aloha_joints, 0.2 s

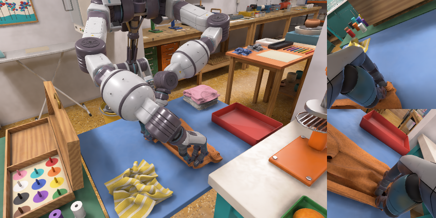R joints 95 30 -90 43 126 -65 -88, 889 -247 21, 4 1 -100, 9 100 2, 0, tips 25 53 151, 33 71 154, 6 65 152. L joints 102 6 -107 83 64 -37 28, 661 -293 24, 0 0 -100, -45 89 0, 0, tips 22 -54 151, 28 -71 155, 6 -65 152. Torso joints 485. Base. Camera 1302 -621 585, -73 46 -51, 55 83 -5
[1.779, 0.098, -1.871, 1.456, 1.116, -0.639, 0.494, 0.00, 0.022, -0.054, 0.151, 0.028, -0.071, 0.155, 0.006, -0.065, 0.152, 1.666, 0.532, -1.563, 0.742, 2.192, -1.128, -1.533, 0.00, 0.025, 0.053, 0.151, 0.033, 0.071, 0.154, 0.006, 0.065, 0.152, 0.485, 0.000, 0.000, 0.000]

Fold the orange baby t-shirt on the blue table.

[1.796, 0.104, -1.869, 1.462, 1.166, -0.639, 0.435, 0.00, 0.026, -0.080, 0.138, 0.029, -0.047, 0.144, 0.007, -0.058, 0.149, 1.663, 0.532, -1.562, 0.743, 2.190, -1.125, -1.540, 0.00, 0.026, 0.079, 0.138, 0.029, 0.048, 0.144, 0.006, 0.059, 0.149, 0.485, 0.000, 0.000, 0.000]
